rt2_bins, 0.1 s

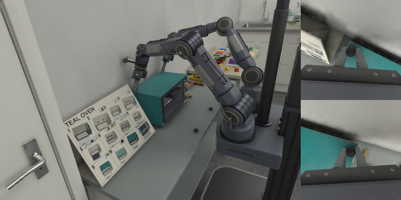R 629 -177 196, 32 12 -94, 37 -93 0, 22. L 628 163 198, 32 12 -94, 36 -93 0, 23. Base. Camera -62 1040 667, 50 -74 -45, -85 -52 -9

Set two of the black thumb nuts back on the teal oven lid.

0 128 128 128 128 128 128 255 128 128 128 128 128 128 255 128 128 128
